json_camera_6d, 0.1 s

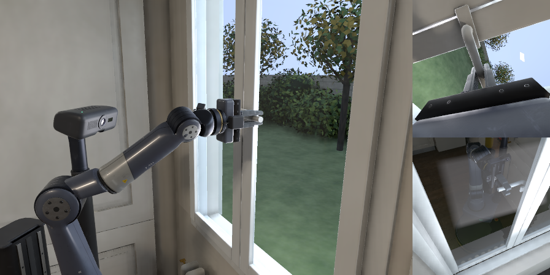R 142 -55 806, 88 -10 46, 0 -98 -22, 16. Camera 1625, -1 -98 -22
{"arm": {"position": [0.142, -0.055, 0.806], "rotation": [-0.476, -0.190, 0.859, -0.001, -0.976, -0.217], "gripper": 0.016}}

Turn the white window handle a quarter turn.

{"arm": {"position": [0.143, -0.055, 0.806], "rotation": [-0.475, -0.189, 0.860, -0.001, -0.977, -0.215], "gripper": 0.030}}
